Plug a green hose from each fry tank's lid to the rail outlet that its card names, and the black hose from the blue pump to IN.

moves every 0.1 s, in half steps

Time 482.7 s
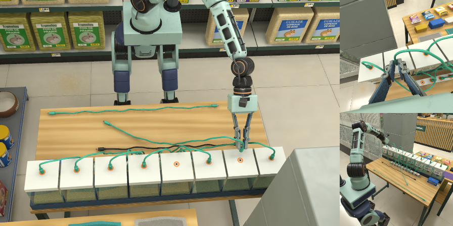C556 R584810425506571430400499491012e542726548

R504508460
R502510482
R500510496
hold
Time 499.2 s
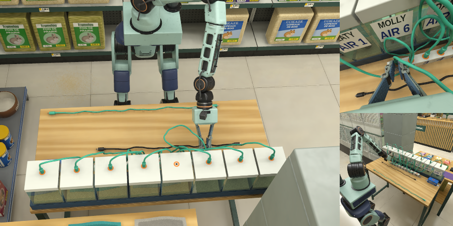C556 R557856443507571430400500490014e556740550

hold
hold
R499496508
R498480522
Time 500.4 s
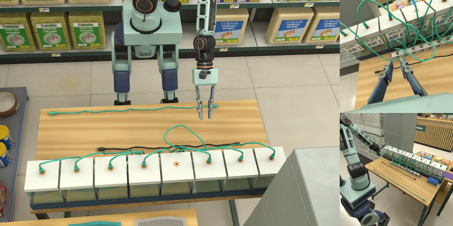C556 R555826472507573432400504493024e543712581

R495502532526522482500
R498512522526524480500
R500512522526524480500
R500512524526522480500
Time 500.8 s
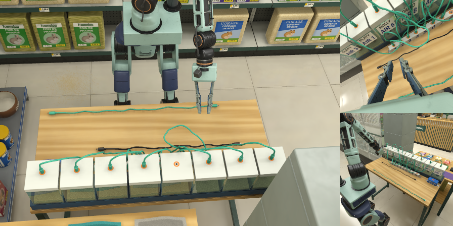C556 R554827478507583445402517513024e532707576

R500510522526522480500
R498512522524522480500
R502512522524520480500
R500510524526520478500
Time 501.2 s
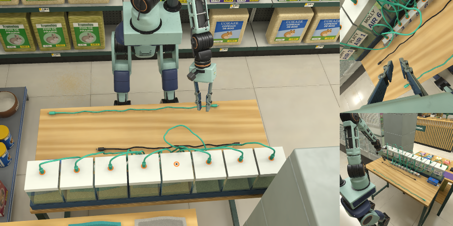C556 R554830483513591460409527532024e522705569

R500510522526522478500
R500512524526522480500
R500512524526522480500
R498510522524522480500
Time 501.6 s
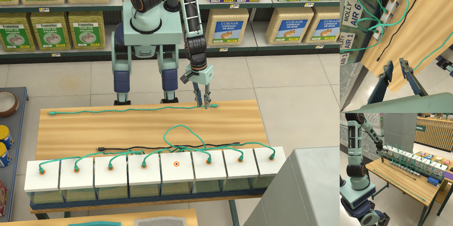C556 R554832488522594475421532553024e516704563

R498512522524522480500
R500512522526522480500
R500514522526522478500
R500516522524522480500
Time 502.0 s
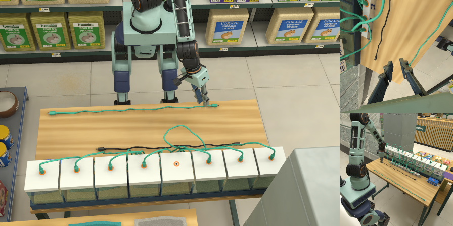C556 R554834492531594486435532569024e511705558

R500520524524522480500
R500522526526522480500
R498526526526522480500
R500528526524522480500
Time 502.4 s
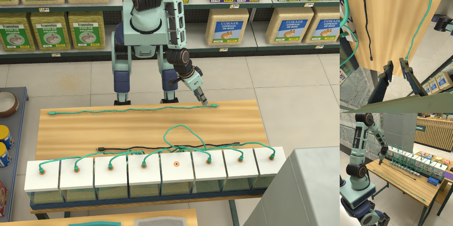C556 R554839498545589498454525585024e508708551

R499532528524522480500e474522453
R499534528524522480500
R498536526524522480500
R499538528526522478500
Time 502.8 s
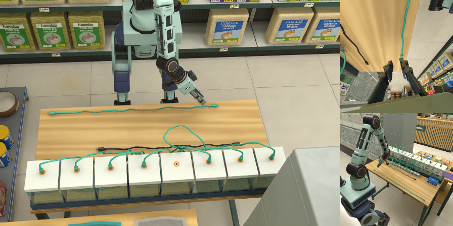C556 R554847504559581505473514595024e503713541

R500534526524520480500
R500530522520518484500
R498522516513512489500
R499514510509508493500
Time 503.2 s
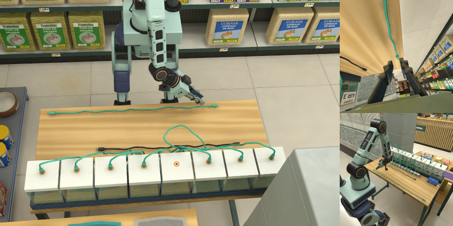C556 R554853509569572508487502599024e498720531

R499506506
R502504504502502500500
R502502500502500500500
R500500500
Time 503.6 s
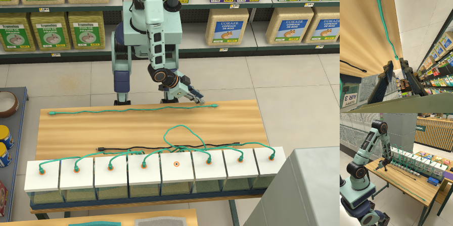C556 R554854509570571508489500599024e498722530

hold
hold
hold
R516510502
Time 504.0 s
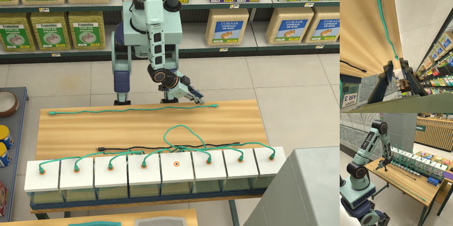C556 R554854509570571508488500599024e497721530

R532520503
R550528507500502500500
R556534507
R552536507
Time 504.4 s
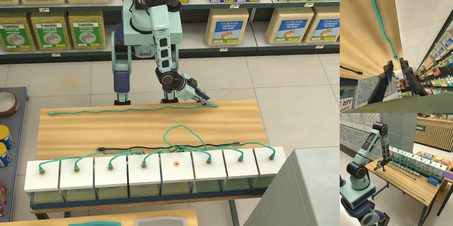C556 R564860511570571508489500599024e502726526

R542534504
R522530502
R508524503
R500514500
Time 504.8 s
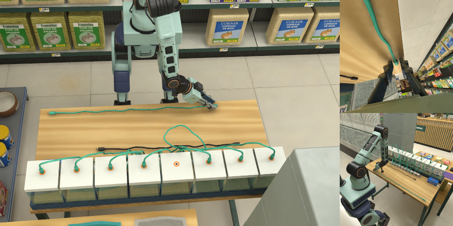C556 R570866511571570508489500599024e505732521

R498508500500500502490
R498508500500500502490
R498508500500500502490
R498508498502502502490
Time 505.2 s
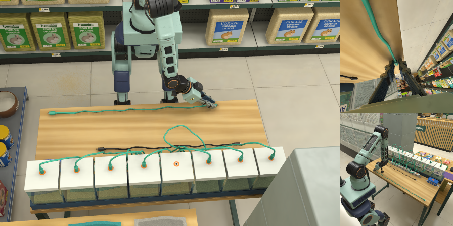C556 R570867511571570507489501599014e505733521

R498506498502500502493
R498506498500500502493
R498506498500500502493
hold
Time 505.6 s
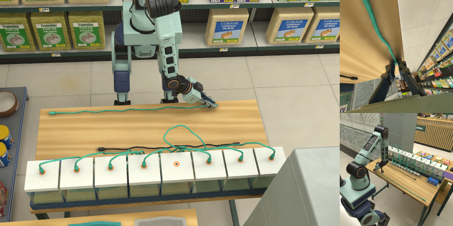C556 R570867511571570508489500599013e505733521

hold
R498506500
hold
hold
R498486500
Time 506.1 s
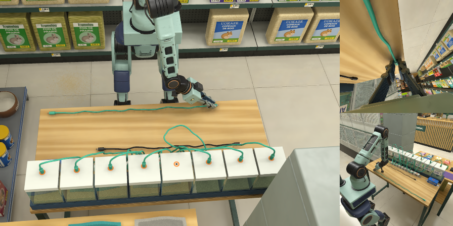C556 R570867511571570508489500599012e505733521

R498462498
R497432494496498504500
R489416487491492505500
R480432476485486511500
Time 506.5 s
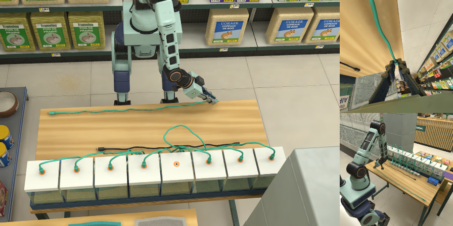C556 R568854510568573507487503599012e504721531

R475456464480480516500
R472472459478478518500
R472476459476480520500
R470474461476480520500
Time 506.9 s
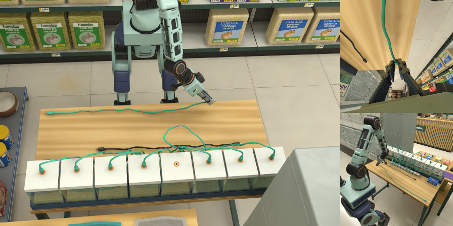C556 R563847503559581505473514595012e506713541

R472474461476478520500
R472476459476478518500
R470474459476478520500
R470474461476480520500
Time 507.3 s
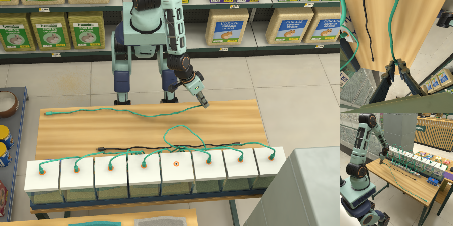C556 R556840493545589497453526584012e508709548

R472474461476480520500
R472474459476478520500
R472474459476478520500
R472474459476478520500
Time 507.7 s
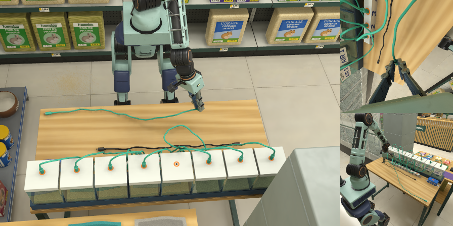C556 R550835485534593488438532572012e509707553

R472474461476480518500
R470472461476480520500
R470474461476480520500
R472472459476478520500
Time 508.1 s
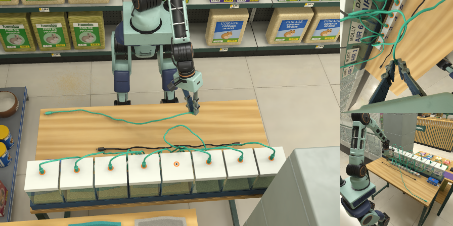C556 R544829477523594476423533555012e510705557

R472474459476478520500
R472474461476480520500
R472474461476480518500
R470472459476478520500
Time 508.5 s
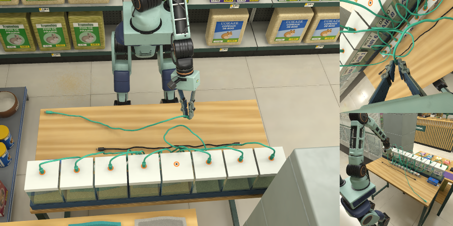C556 R536823467514591460410528533012e510703561

R472474461476478520500
R472474461476480520500
R472474461476480520500
R472472459476478520500
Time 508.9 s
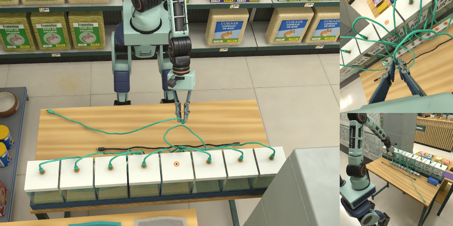C556 R530817458508584447403518514012e510703563

R470472459476480518500
R470472453474480518500
R475474443476480518500
R483482422482484516500
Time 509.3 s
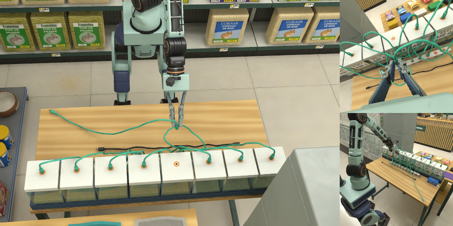C556 R525812450507576435400507498012e510703562

R493490403489490511500
R502500394493494505500
R506502394
R509504410
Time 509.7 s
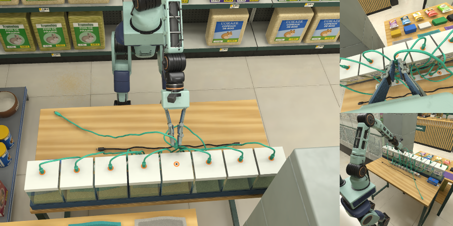C556 R523810426506571430400499490012e509710547

R509504431
R506508458
R504512484
R500508498
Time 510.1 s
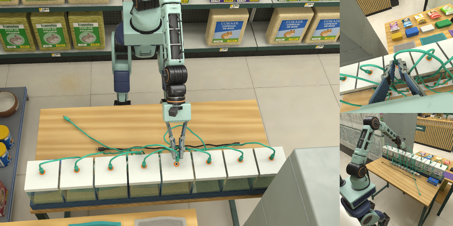C556 R525812416507571430400500490012e509716539

R500504500
R500502500
hold
hold
hold
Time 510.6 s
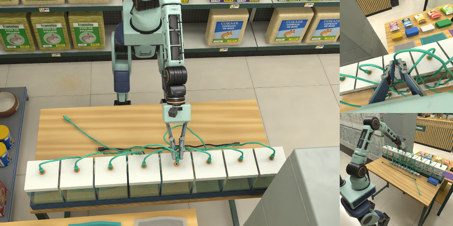C556 R525812416507571430400500490012e509716539

R500510500
R498520500
R498522500
R500518500
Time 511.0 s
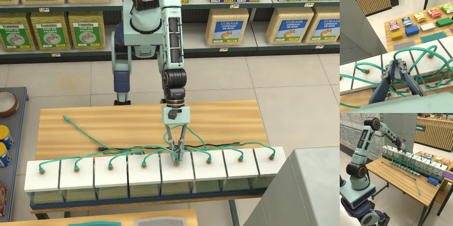C556 R524816416507571430400500490012e510717537

R500520502502500500500
R500528502506500501500
R500540502508500501500
R500550504510500501500
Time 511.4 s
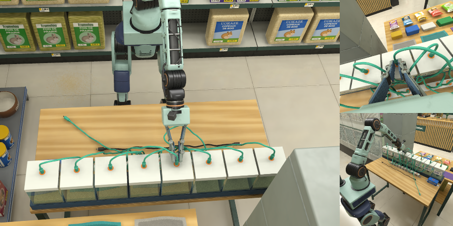C556 R524817416507571430400500490012e510718536

R500558504
R499560506514500503500
R499556506
R500552504
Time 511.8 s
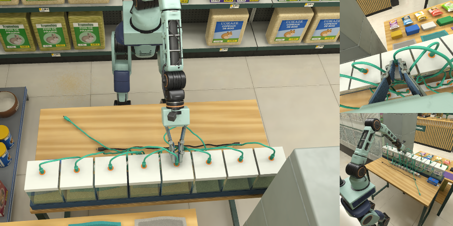C556 R524818416507571430400500490012e510719535

R500536504510500501500
R500518502506500501500
R500506502504500500500
R500498500500500500500
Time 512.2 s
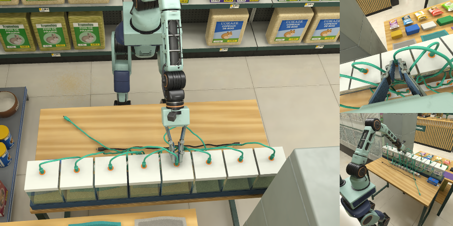C556 R524818416507571430400501490012e510718536

R500496500
hold
hold
R500496500500500500512
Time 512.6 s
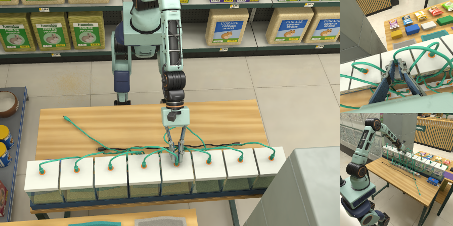C556 R524818416507571430400501490012e509718536

hold
hold
hold
R499494508
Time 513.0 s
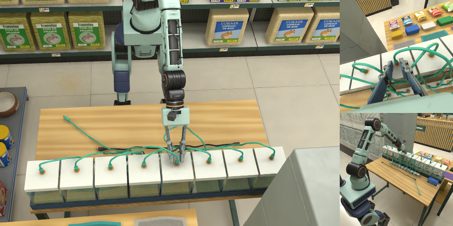C556 R524818416507571430400501490024e509718536

R498478520
R496456540
R495438558
R494426568
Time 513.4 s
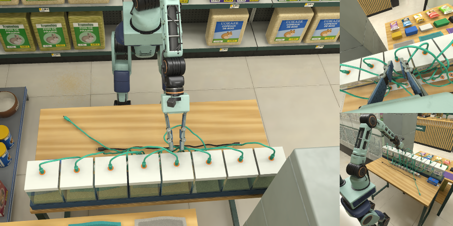C556 R523807425507571429400501490024e508711545

R493422572
R491422573502500502500
R487426575504500502500
R470448565511496507500
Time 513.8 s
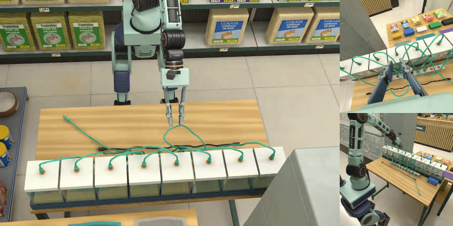C556 R521791442507572431401500490024e504701565

R447480553521490514500
R434512536529486517500
R431526528531484517500
R429530525532484519500
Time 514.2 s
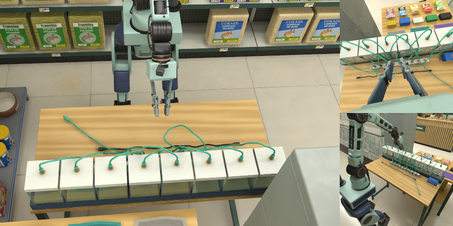C556 R509792449504583444402492480024e497699568

R429530523530486519500
R431530524530486519500
R429530523530484519500
R429530523530484519500
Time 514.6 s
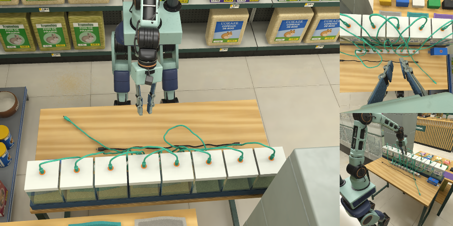C556 R492799455496594467408484464024e495701561

R429532523530486519500e502518458
R431530524528486519500e504520458
R431528524528486519500
R429528523528486519500
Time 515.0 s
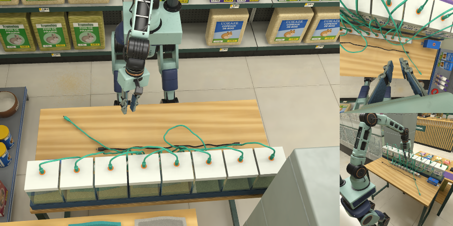C556 R477805461486598488415481451024e495705552

R429532523530486519500
R429538525530486519500
R429542525528484519500
R425546525528484519500
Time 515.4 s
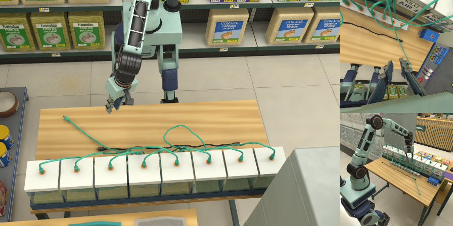C556 R461814466473596507424483437024e494711542

R421556527530486519500
R423564525529486517500
R423570529527486517500
R425572527524486518500
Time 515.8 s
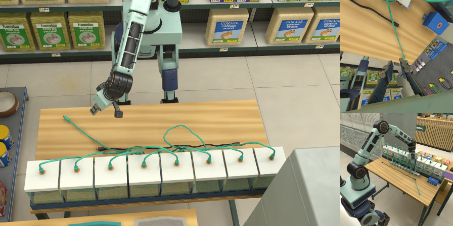C556 R444828472459588524433489427024e492721530

R427578525524486518500
R429578523525486516500
R429580525525488514500
R436572522521490512500
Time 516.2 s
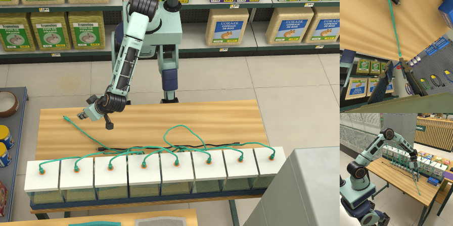C556 R429845477447577536441497420024e491735519

R446560517515490511500
R463544513511492509500
R479524508508494505500
R487512505
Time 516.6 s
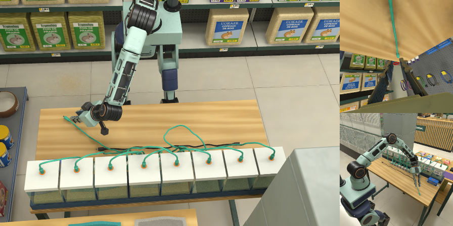C556 R422853480441571539445500416024e490745513

R494506503500498502500
R498502502500500502500
hold
hold
hold
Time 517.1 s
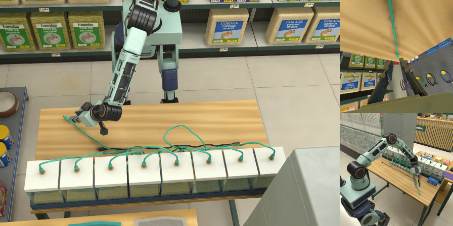C556 R421853480441571539445500416024e490745512

R490510503500502500500
R477522508500504500500
R464532515500506500500
R458536518500506500500
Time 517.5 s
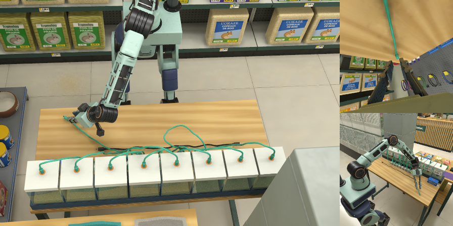C556 R418857481442571540443500418024e487748511

R464538517500506500500
R473538511
R487532507500502500500
R496522502
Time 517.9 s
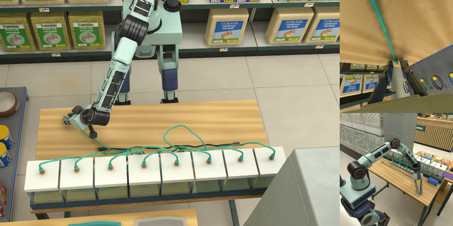C556 R411865485443570543440500420024e483755509

R500512498
hold
hold
R502506500498500498490
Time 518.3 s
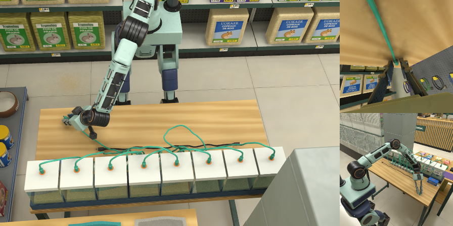C556 R410866485443570543440500420024e483756508

R502506500498500498490
R502506500500500498490
R500506500500500500481
R502506500
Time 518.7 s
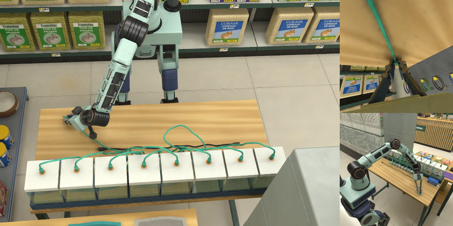C556 R410866485443570542440499420013e482755508

hold
hold
hold
hold
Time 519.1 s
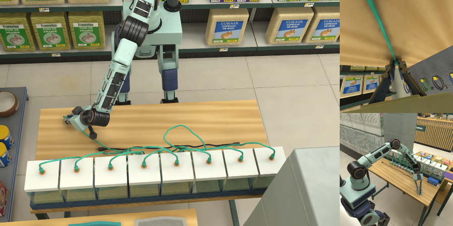C556 R410866485443570542440499420012e483755508

hold
R500484500
R502460498
R507430493494504495500
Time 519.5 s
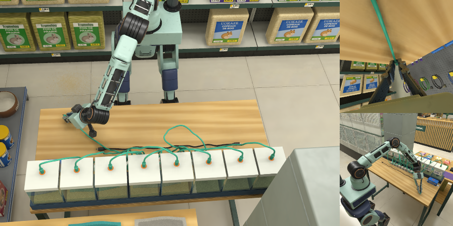C556 R410862484443571542440500420012e483752510

R515414487489508491500
R524418482481514488500
R531432475473518485500
R533440473473520483500
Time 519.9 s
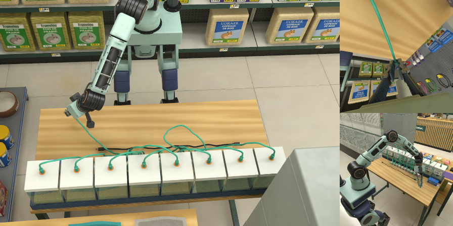C556 R416844480455582534431493428012e481737518

R535440471473520483500
R535438471471520483500
R535438471471520483500
R533440471471520483500
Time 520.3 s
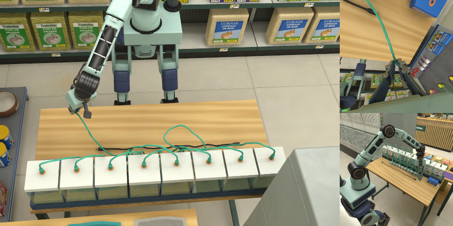C556 R424831474470593522420488441012e478725527

R533442469471520483500
R539448468471518483500
R545454466471518483500
R554462461471520483500
